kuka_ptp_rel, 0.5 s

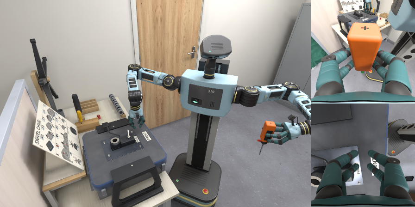R joints 34 99 -35 132 -85 89 81, 322 -366 924, -6 -6 -100, -71 71 0, 21, tips 18 -19 131, 19 18 131, -19 17 131, -19 -18 131. L joints 91 136 -95 122 152 -91 -4, 222 353 1018, 19 -89 -42, -98 -21 0, 35, tips 18 27 130, 19 -24 130, -19 -25 130, -19 26 131. Torso joints 646. Base. Camera 1077 141 1635, -77 -37 -52, -43 90 -2

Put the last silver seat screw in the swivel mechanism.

R: PTP_REL {A1 -0.90, A2 -4.37, A3 2.70, A4 1.51, A5 2.49, A6 8.23, A7 24.36}
R: GRIP(21.2)
L: GRIP(20.1)
